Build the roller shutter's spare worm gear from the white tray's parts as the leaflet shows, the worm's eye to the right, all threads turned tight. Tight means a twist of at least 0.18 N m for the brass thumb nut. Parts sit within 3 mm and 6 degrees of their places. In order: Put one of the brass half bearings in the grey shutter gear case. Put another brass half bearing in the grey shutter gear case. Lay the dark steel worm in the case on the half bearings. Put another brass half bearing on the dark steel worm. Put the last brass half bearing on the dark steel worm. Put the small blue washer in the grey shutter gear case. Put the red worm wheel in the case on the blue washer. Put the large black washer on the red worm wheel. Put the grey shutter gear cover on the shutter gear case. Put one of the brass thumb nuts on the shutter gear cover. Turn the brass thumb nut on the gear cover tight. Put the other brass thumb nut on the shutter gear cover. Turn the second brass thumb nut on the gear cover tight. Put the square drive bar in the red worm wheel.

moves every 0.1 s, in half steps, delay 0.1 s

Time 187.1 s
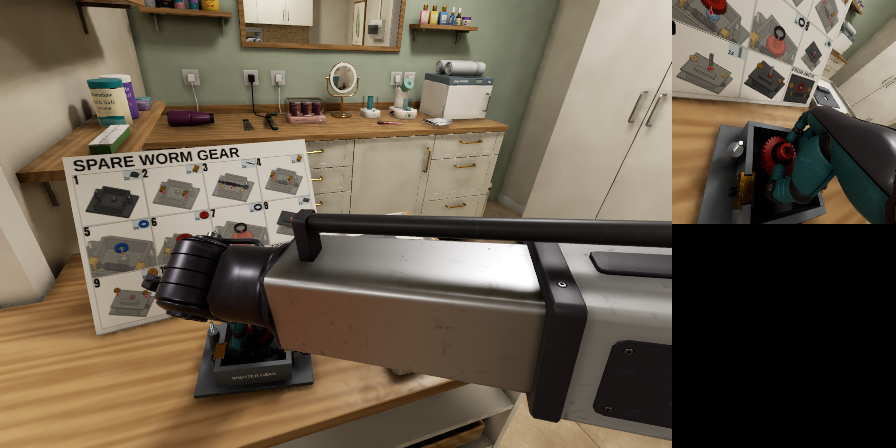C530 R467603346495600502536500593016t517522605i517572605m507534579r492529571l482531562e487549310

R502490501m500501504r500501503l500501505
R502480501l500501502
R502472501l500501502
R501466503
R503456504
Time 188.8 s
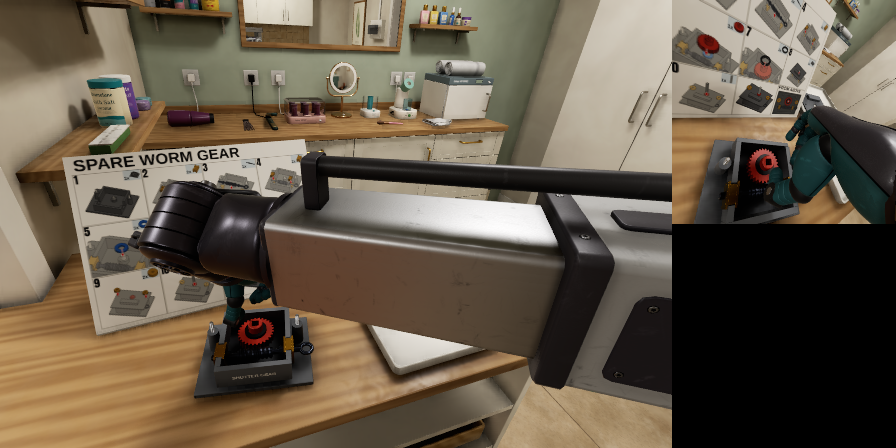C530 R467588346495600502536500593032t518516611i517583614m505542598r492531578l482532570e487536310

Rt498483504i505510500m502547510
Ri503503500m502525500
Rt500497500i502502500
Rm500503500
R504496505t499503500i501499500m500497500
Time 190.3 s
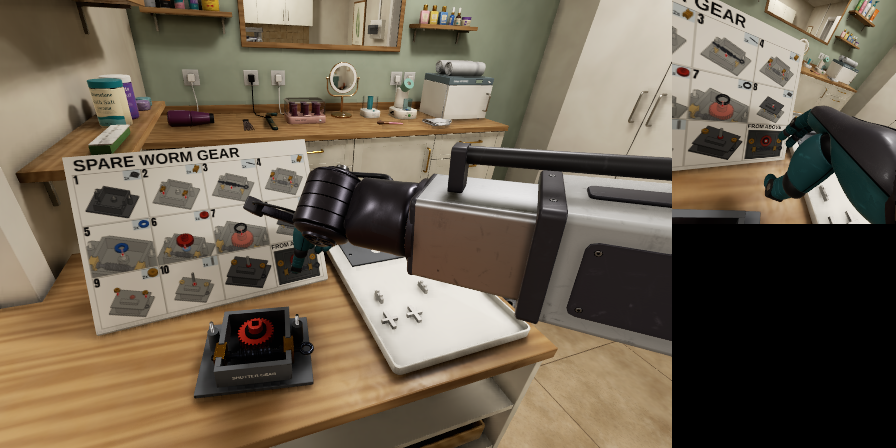C530 R484581370474594520519485597052t515513622i524581623m507579623r492531578l482532570e520537322

R561500589517478493500t500507500i500496500
R561500591513478489500t500498500i500498500m500498500
R560502593507478483500t500502499i499495499m500496499r500499497l501500498
R558506592498480478500t500499500i500499500m500499500r499500500l500500501
R555506588490480476500t500504500l500500501
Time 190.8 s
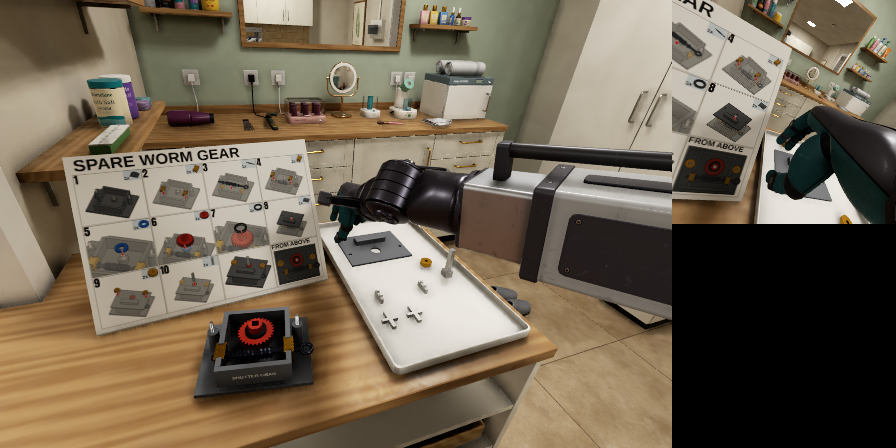C530 R501580397475593528494470595039t515518622i524572623m506572623r492531578l482532570e537540340

R553508584485482476500t500502500r500500501
R550510581481484476500t500507499i500497500m500498500r500499497l501500498
R546514576478486477500t500502500i500501500m500501500r500500499l501501500
R542522570479486480500i500501500
R537528558481488485500
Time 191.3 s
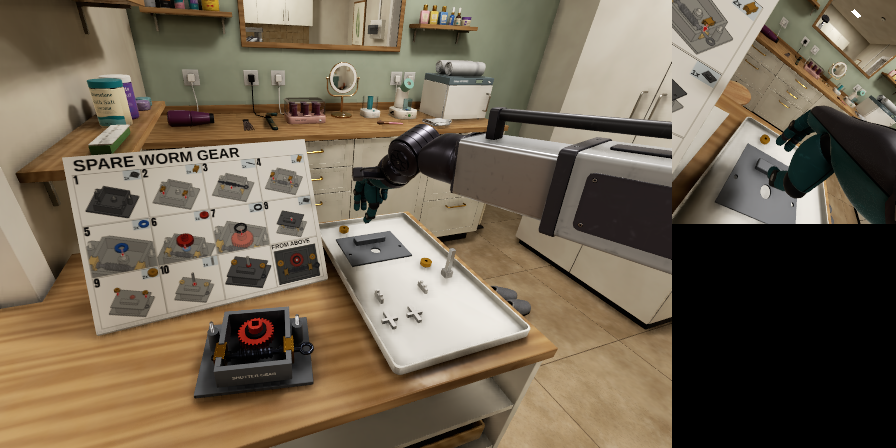C530 R515584418492599510474488596031t515524621i524570623m506570623r491531577l482532569e544535367

R523528537489494492500l500500501
R511524517496498495500
R506514506
hold
R502498501500500500500
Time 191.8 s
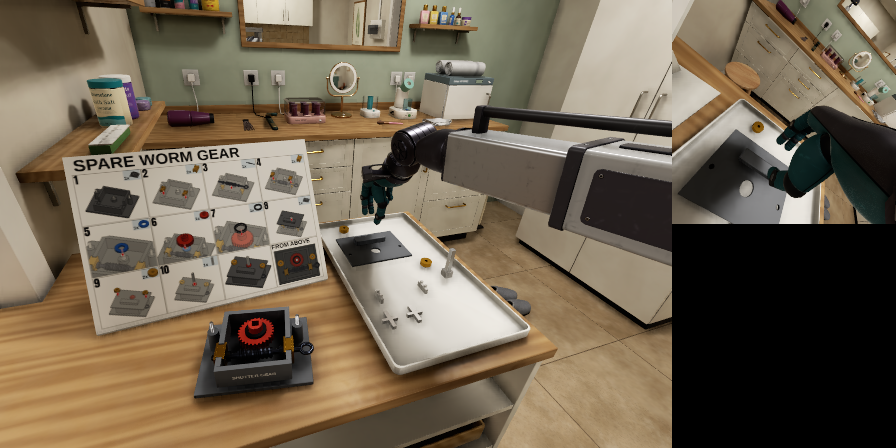C530 R520590427500600500467500595034t515523622i524572623m507572623r491531578l481532570e546538380

R502498501
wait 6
R502500501
hold
hold
R502514501
R502532501
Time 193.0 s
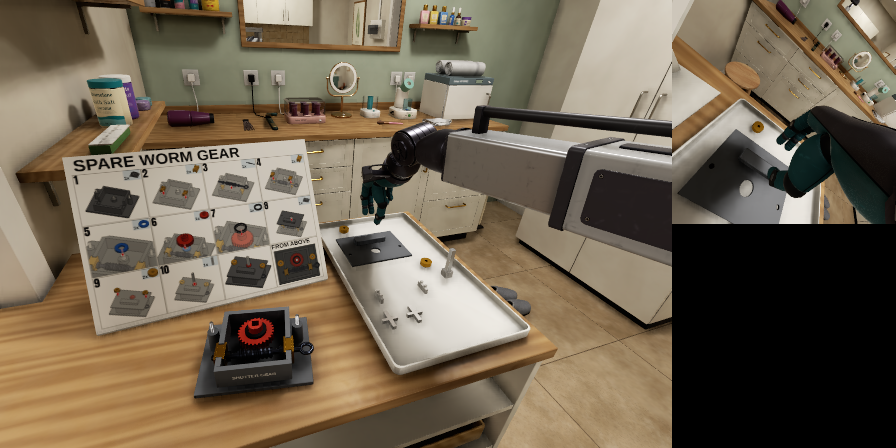C530 R520590427500600500467500595034t515523622i524572623m507572623r491531578l481532570e546538380

R501546503
R501556503
R502550501
R502538501
R502526501
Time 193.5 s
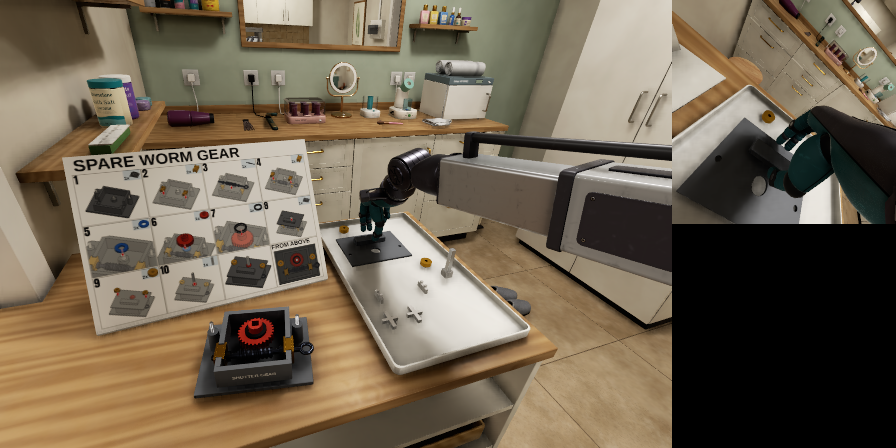C530 R520603427500600500467500595034t515523622i524572623m507572623r491531578l481532570e546548381

R502518501
hold
hold
Rt500502500i500498500m500499500
R502500501t500505500i500495500m500495500
Ri500495500
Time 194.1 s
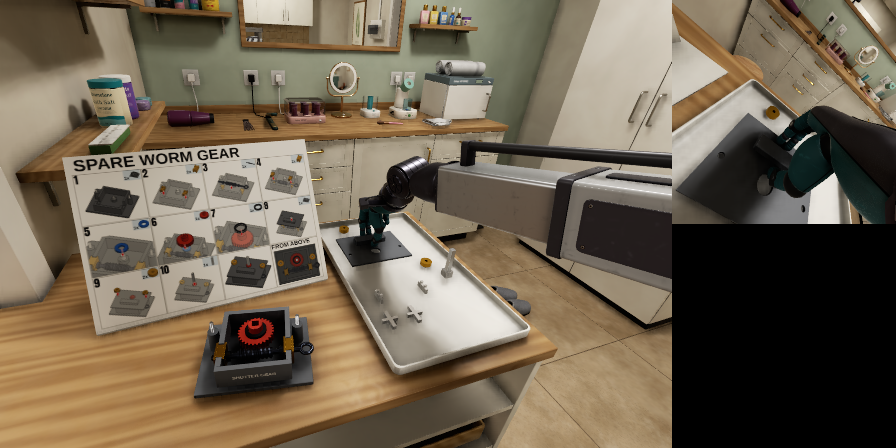C530 R520606427500600500467500595034t515523622i524572623m507572623r491531578l481532570e546552381

Rt500505500i500494500m500495500
Rt500504500i500494500m500495500
Rt500504500i500494499m500495500
Rt500504500i500499500m500495500
Rt500505500m500501500
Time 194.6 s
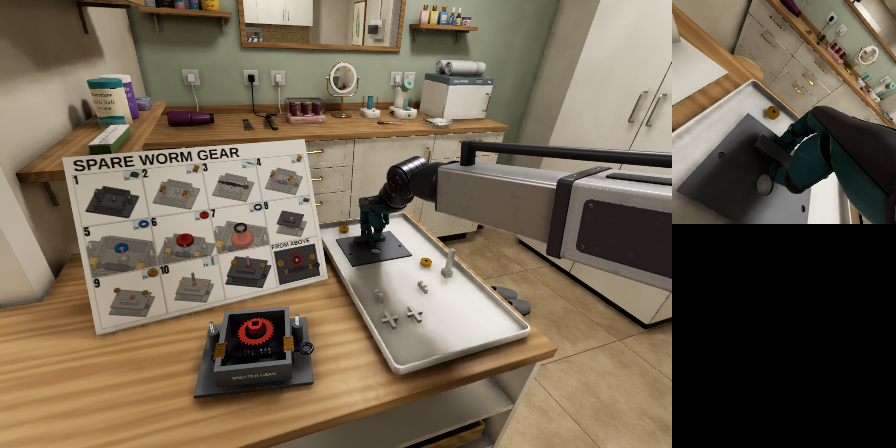C530 R520606427500600500467500595021t515529622i524565623m507565623r491531578l481532570e546552381

Rt500502500
Rt500508498i499494499m499494498r500500499l501500500
Rt501515494i498490498m499488496r500499496l502499496
Rt502522491i498486497m499486495
Rr500499496
R503496499t503522491i498487497m500487495r500499496l502500496
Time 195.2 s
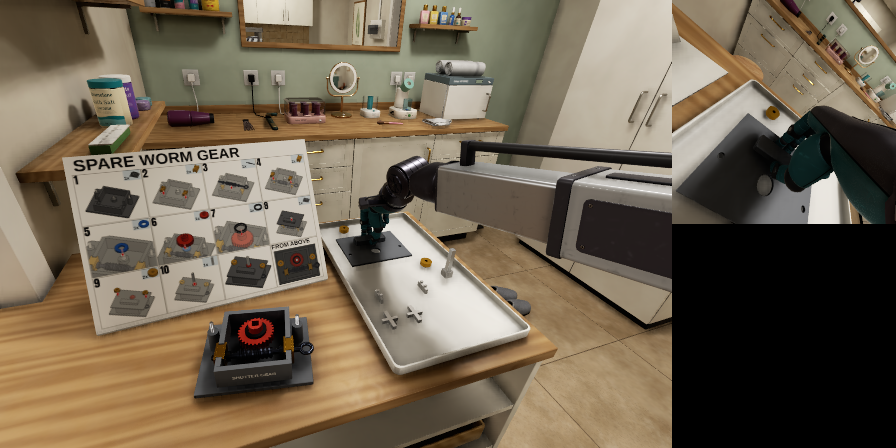C530 R520606427500600500467500595017t515532622i524563623m506563623r491531575l483531566e546552381

R503492499r500499496
R502486501r500499496l501500496
R502480501m499489496r500499496l501499496
R502478501
R502476501t503524490i499490497r500499496l500500497
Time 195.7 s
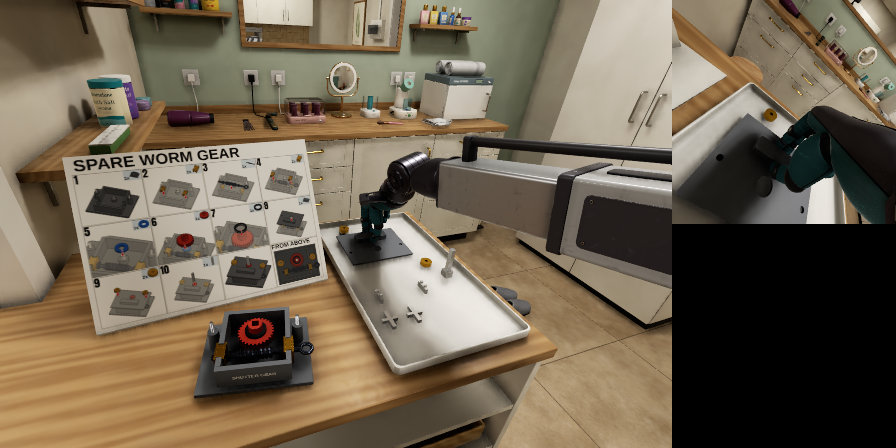C530 R520604427500600500467500595017t515530622i523562623m507562623r491529571l483531561e546550381

hold
Rr500500496l500500498
Rr500500496l500500499
hold
R502496501
Rr500500497
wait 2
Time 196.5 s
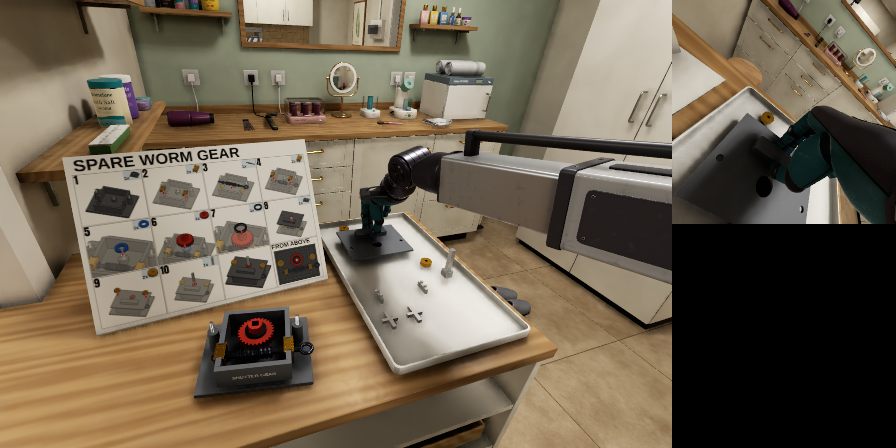C530 R520601427500600500467500595017t515530622i524562623m507562623r492528565l483531557e546547380

R502478501
R502456501500498500500
R499432497500496500500
R496420491501490503500
R489430474506480506500
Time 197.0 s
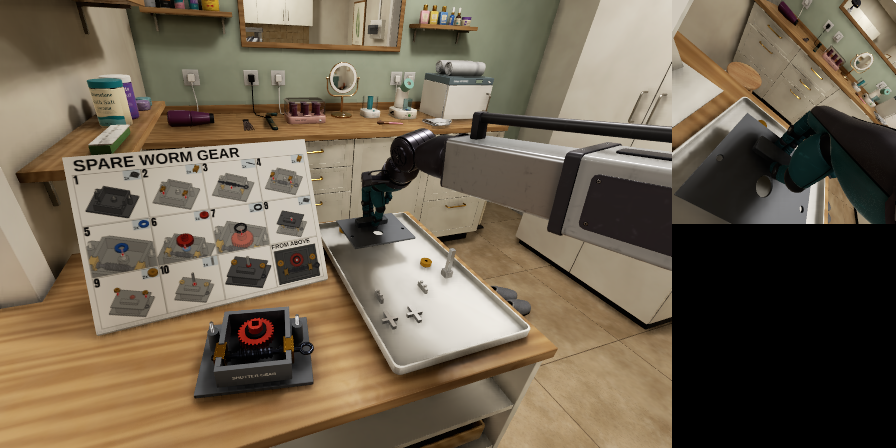C530 R520590426500600501465499594017t515530622i524562623m507562623r492528564l483531557e546540380

R483448459512472507500
R477464454516466508500
R477476454516466508500
R480484456517466507500
R480486457517466507500
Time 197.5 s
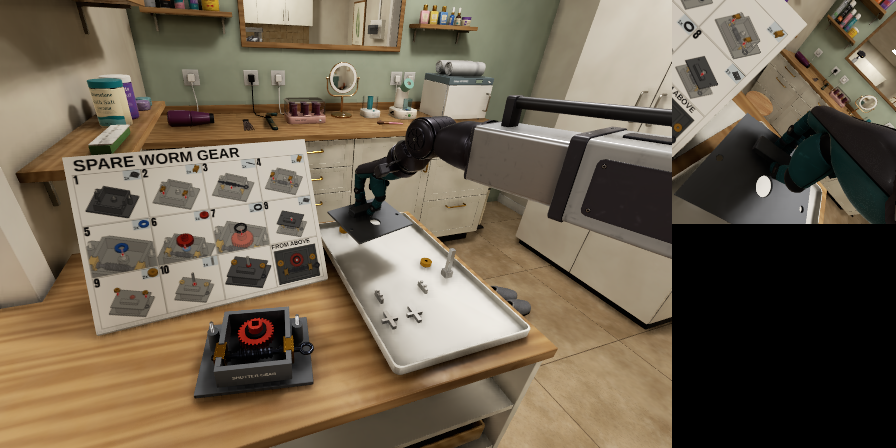C530 R514579415492599513441485580017t515530622i524562623m507562623r492528564l483531557e550532369

R480488457515466506500
R480492460515466506500
R482494461514464503500
R482494461514464503500
R481494463512464502500
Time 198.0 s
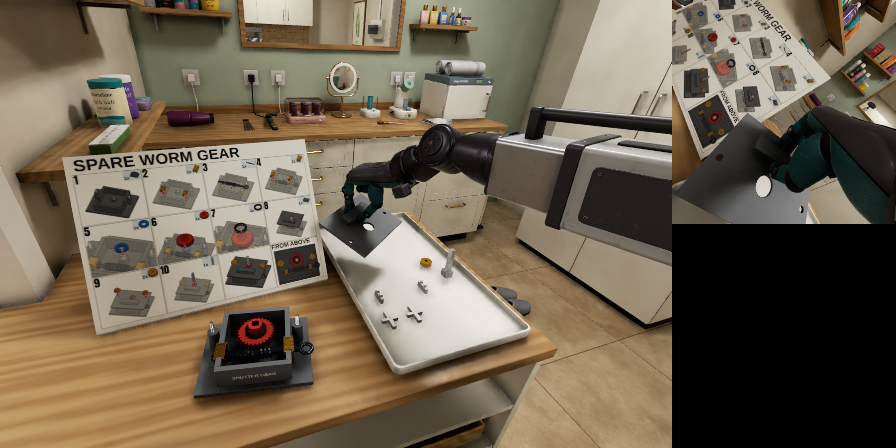C530 R508577405483596523422473556017t515530622i524561623m507562623r492528564l483531557e555534360

R483496464513464500500
R483496464513464498500
R481496463513464498500
R480496465511462497500
R482496466510462494500
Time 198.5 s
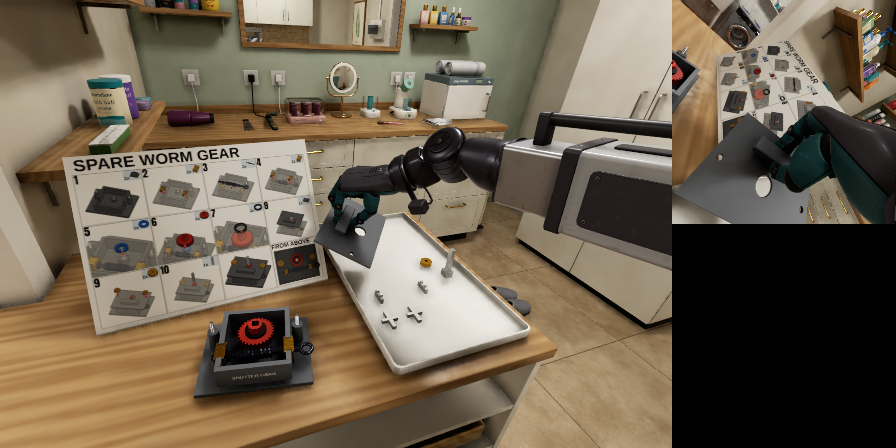C530 R502575394475592529407468520017t515530622i524561623m507562623r492528564l483531557e556535357

R482496466510462494500
R482498466508464493500
R482498466507464490500
R482498466507462490500
R481498467507462490500
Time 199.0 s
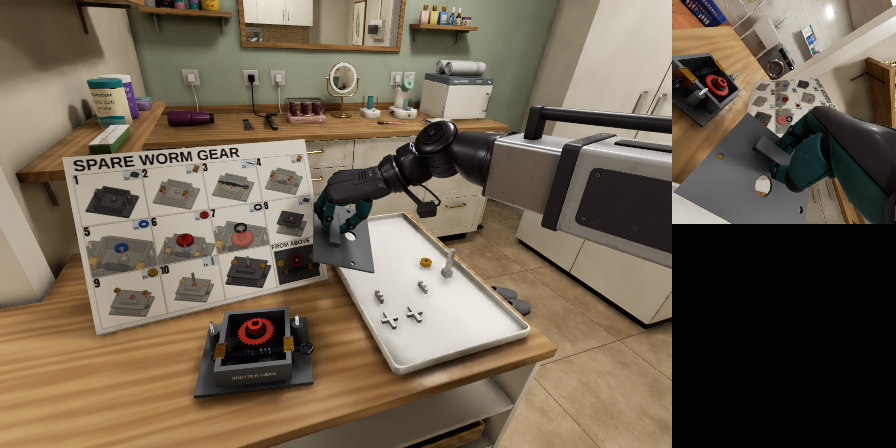C530 R496575384472592528404475484017t515530622i524562623m507562623r492528564l483531557e552533357

R481498467507464490500
R482500466509464491500
R482500466508464493500
R481500467507464490500
R481500467506462489500
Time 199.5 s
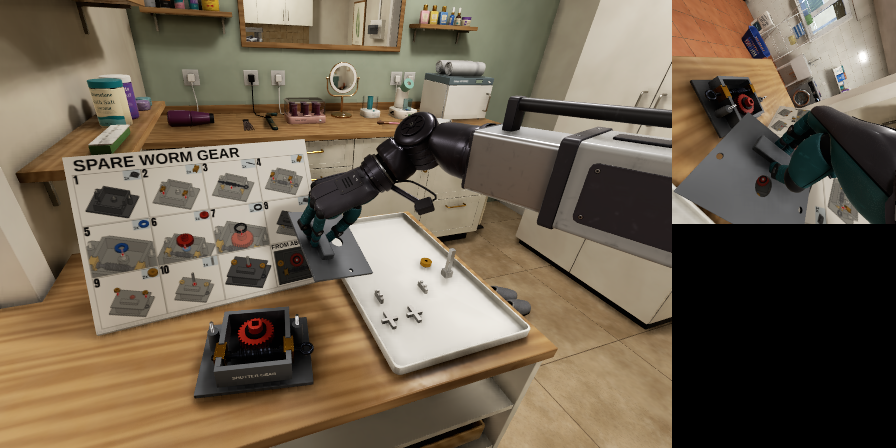C530 R491575374470592526414486451017t515530622i524562623m507562623r492528564l483531557e545531358

R482500466504462488500
R481500467504464488500
R479500466505464487500
R479500466503464486500
R480502465500464487500
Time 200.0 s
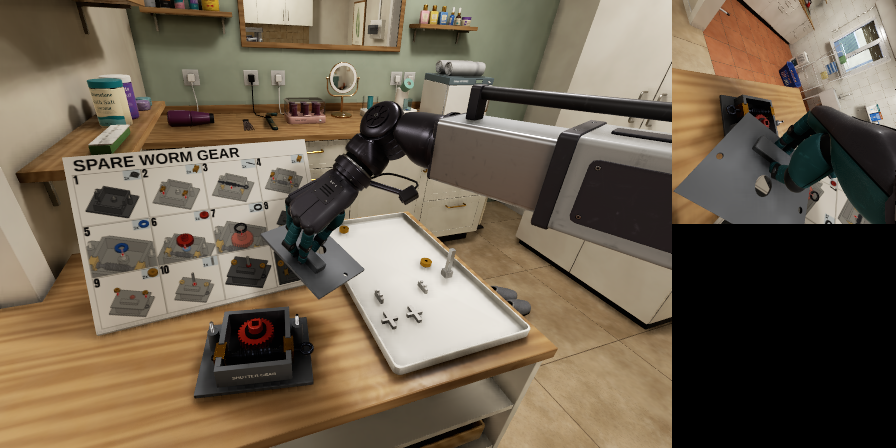C530 R486576365471593522433497426017t516530622i524562623m507562623r492528564l483531557e533528359

R479504466500466487500
R478504464501466485500
R478502464499464484500
R478502464497464485500
R477504463497466485500
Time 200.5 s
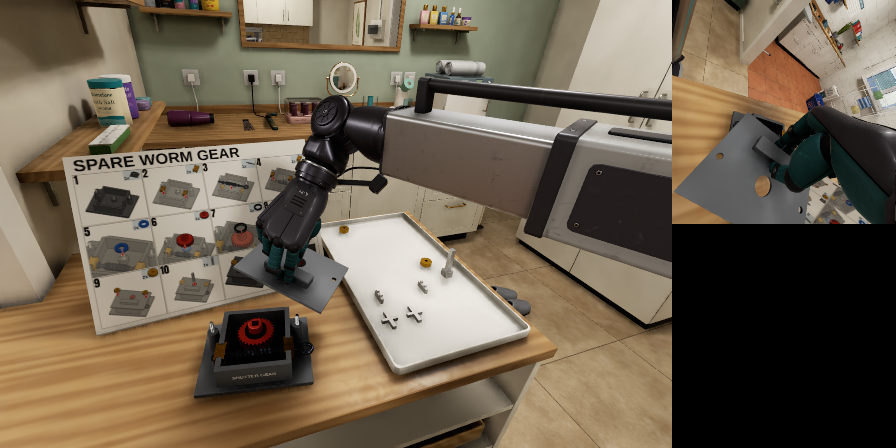C530 R479578354479597513465505407017t515530622i524562623m507562623r492528564l483531557e517527358

R475508462498466483500
R474510459498466483500
R473512456495466484500
R473516456494468486500
R478520464498472487500t502525490i498491498
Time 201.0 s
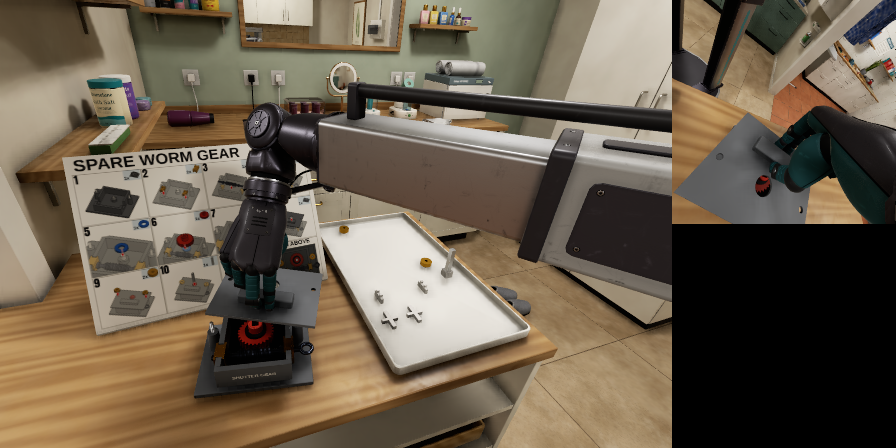C530 R472581342491599506497505400017t515530622i524562623m507562623r492528564l483531557e496528353

R484522471498478490500
R491522484498484495500
R497518494499490497500
R501510498
hold
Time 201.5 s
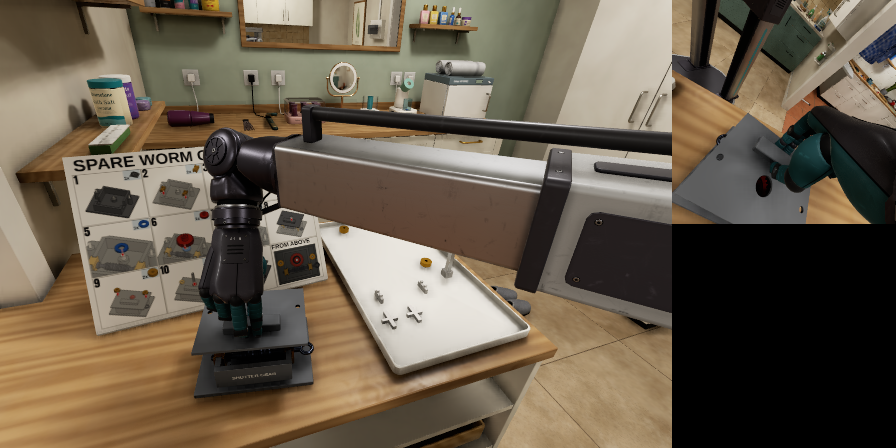C530 R469587336497600503514504401017t515530622i523562623m507562623r492528564l483531557e485534348

hold
R501496503
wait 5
R502508501503498499500
R502518501
R502516501503498499500
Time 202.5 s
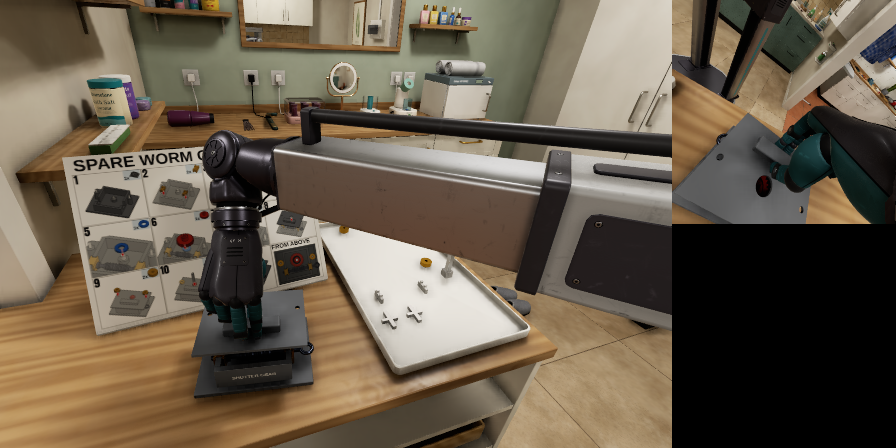C530 R469588336498600504514505401017t515530622i523562623m507562623r492528564l483531557e484536348

R501510503
R502508501
R504506502
R504502502
hold
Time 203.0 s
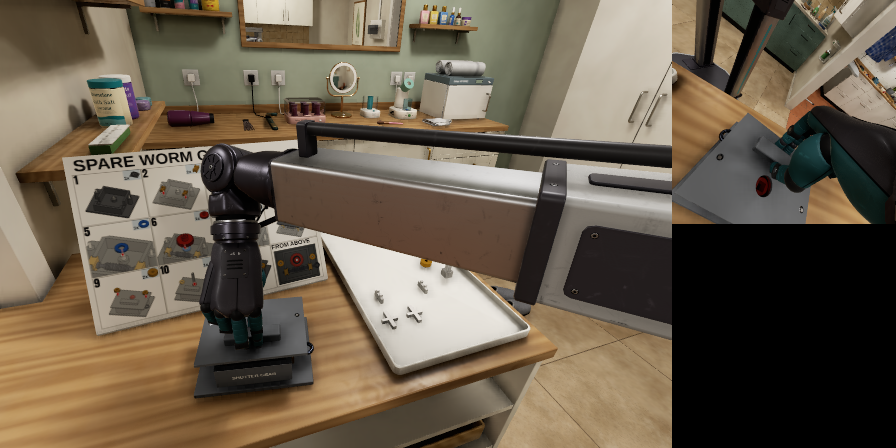C530 R469592336498600505515506401017t515530622i523562623m507562623r492528564l483531557e484539347

hold
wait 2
R502506501
R502516501t502519493i499493499m499492497l501500500
R501514503t500507498i500498500m500497499r500500499l501500500
R501506503t500499500i500501500m500501500r500500501l500500501
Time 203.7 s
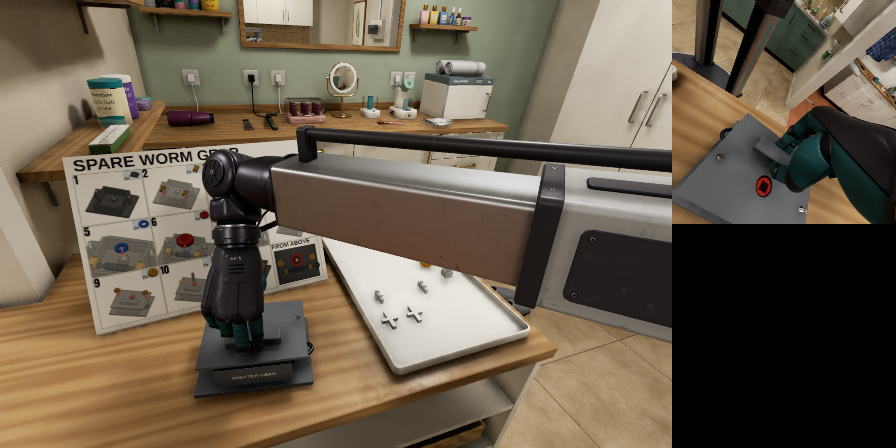C530 R469595336498600505515505401017t515530622i523562623m506562623r492528564l483531557e484541347

Rr500500501l500500501
R504500502i500501500m500501500r499500500
Rt500500499i500501500m500501500r500500499
Rt500498499i500503500m500504500
Rt500495499i500507500m500508500r500500503l500500502
Rt500494500i500507500m500510500r500501506l500500505
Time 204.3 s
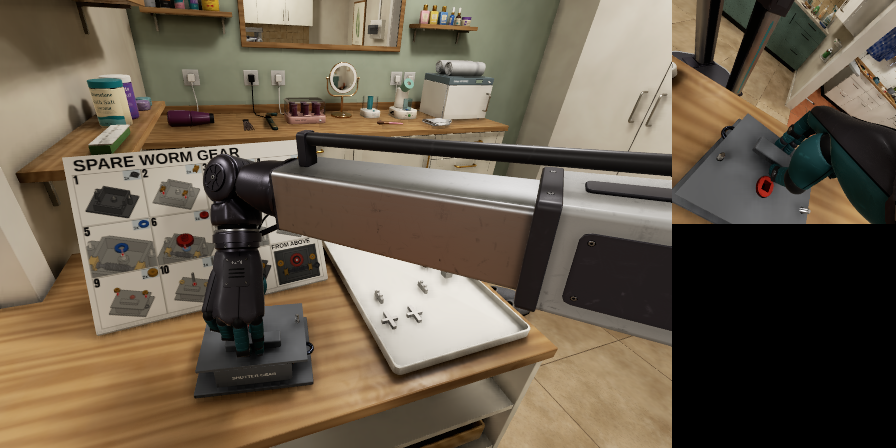C530 R469596336498600505515506401022t515527622i524564623m506564623r492528565l483530557e484542347

Rt500497500m500510500l500500508
R502492501l500501509
R502482501t500501500m500505500r500501505l500500505
R504470505499502502500t500498500i500503500r499501503l500502506
R511460510501504503500m500499500r499501503l500502505
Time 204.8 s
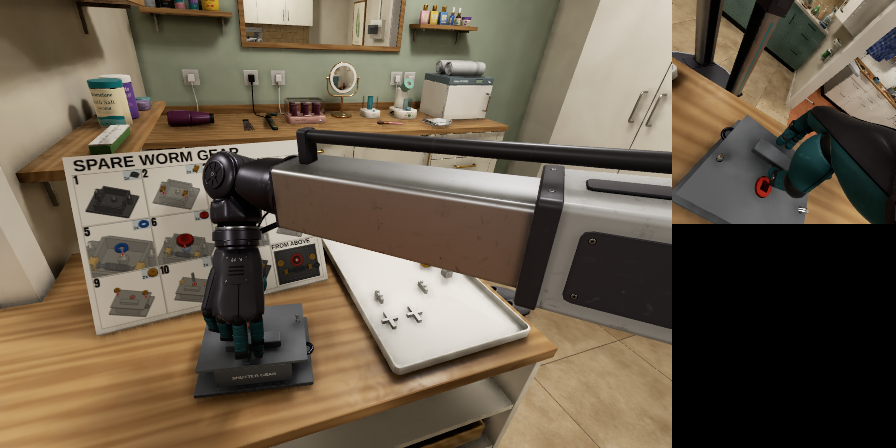C530 R469594336498600505515506401035t515523622i524571623m506575623r492529573l482531566e484540347

R531456523502506508500r499501503
R553454541505512516500r500501503
R569462554507518522500
R577474559509520525500
R580482563511522526500
